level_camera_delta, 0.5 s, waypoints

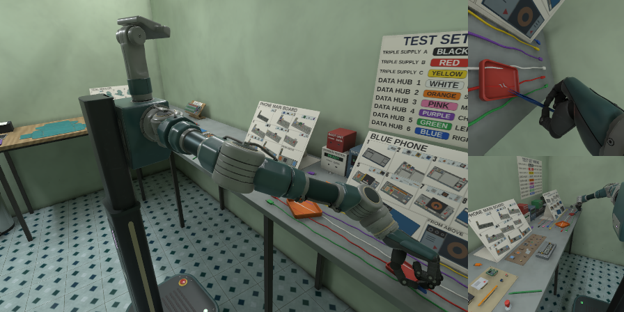R 386 519 409, -4 84 -53, 94 -16 -31, 0, tips 17 37 106, 19 52 108, 6 44 68, -10 41 60, -21 40 54. Base. Camera 565, -2 39 92, 100 5 0

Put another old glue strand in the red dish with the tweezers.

R458471557501502500500t500502499i500497498m500500503r500499503l501500503 B500500500
